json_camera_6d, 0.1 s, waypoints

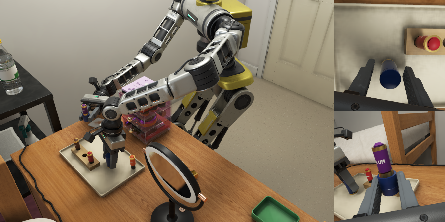R -301 26 1141, -23 59 -77, -97 -13 19, 25. L -196 168 1045, -15 84 52, -51 -52 69, 47. Base. Camera 794, -1 -80 -60
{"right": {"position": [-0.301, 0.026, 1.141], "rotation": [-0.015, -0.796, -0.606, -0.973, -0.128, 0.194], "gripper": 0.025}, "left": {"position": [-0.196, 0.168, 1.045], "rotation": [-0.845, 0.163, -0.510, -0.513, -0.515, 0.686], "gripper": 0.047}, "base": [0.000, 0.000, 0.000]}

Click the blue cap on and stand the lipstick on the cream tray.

{"right": {"position": [-0.300, 0.025, 1.141], "rotation": [-0.016, -0.795, -0.607, -0.974, -0.126, 0.190], "gripper": 0.000}, "left": {"position": [-0.196, 0.167, 1.045], "rotation": [-0.849, 0.160, -0.504, -0.507, -0.516, 0.690], "gripper": 0.010}, "base": [0.000, 0.000, 0.000]}
